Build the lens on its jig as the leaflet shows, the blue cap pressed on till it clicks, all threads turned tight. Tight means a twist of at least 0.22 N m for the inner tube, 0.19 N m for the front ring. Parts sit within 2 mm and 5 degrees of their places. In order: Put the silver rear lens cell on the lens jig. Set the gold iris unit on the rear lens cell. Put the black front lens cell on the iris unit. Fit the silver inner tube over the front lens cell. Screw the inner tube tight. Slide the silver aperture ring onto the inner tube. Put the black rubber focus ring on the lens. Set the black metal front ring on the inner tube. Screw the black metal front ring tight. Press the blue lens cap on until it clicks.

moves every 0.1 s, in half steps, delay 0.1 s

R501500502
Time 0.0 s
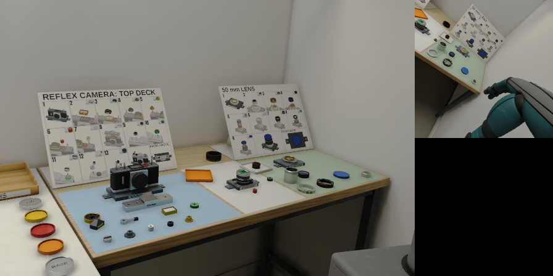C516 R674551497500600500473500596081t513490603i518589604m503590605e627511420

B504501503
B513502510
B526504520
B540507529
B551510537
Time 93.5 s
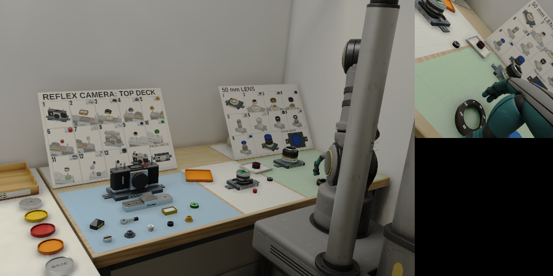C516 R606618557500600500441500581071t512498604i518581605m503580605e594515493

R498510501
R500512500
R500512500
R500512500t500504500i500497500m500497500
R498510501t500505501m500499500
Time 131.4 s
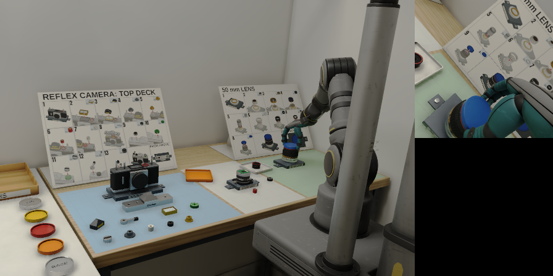C516 R585606606500600501441499580050t512507605i518569605m503569605e589528516

R500520500
R499502503500500500500
R501500502
Rt502528495
hold
hold
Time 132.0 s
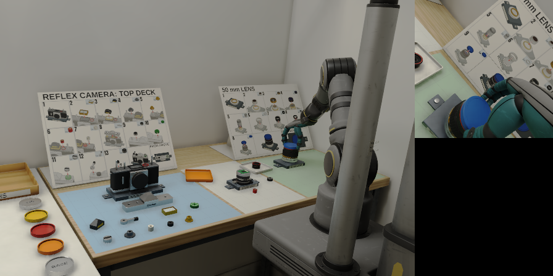C516 R585606606500600501440499580050t512507605i518569605m503568605e589528516

hold
hold
R500500500
R500498500
R500496500
R500496500
hold
R500496500
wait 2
R500496500499502498500t501515499i500490499m500495499
R500496500499504498500t500501500i500499500m500499500
Rt500499500i500501500m500501500
Rt500499500i500502500m500502500
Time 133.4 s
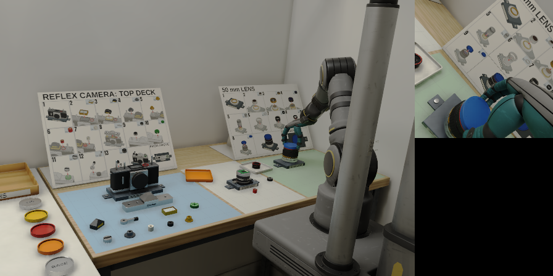C516 R585606606500600500442500581052t512505605i518570605m503569605e589528516

R502496499t500499500i500502500m500502500
R500496500t500498500i500502500m500503500
R500492500t500492500i500509500m500509500
R500484500t500488499i500513500m500514500
R500472500500498500500t500491500
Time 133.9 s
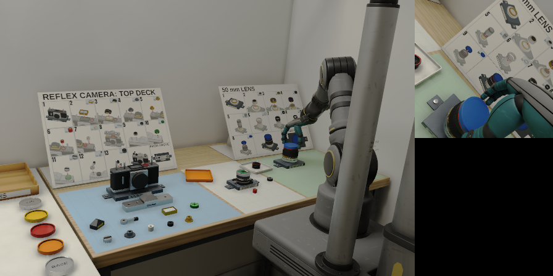C516 R585605606500600500442500581064t512500605i518577606m503576605e589528516

R499458498500496500500m501507500
R499436498
R499418491
R500414474
R502428454
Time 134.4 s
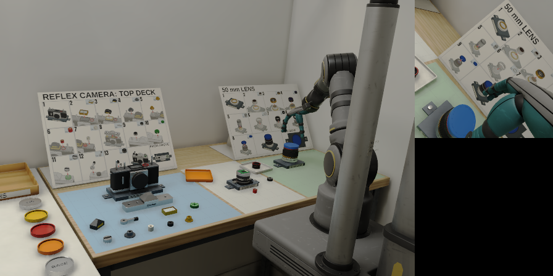C516 R585592605500600500440500580080t512493604i518586605m504585605e588525512

R503454448
R501478457
R500494474498500501500
hold
hold
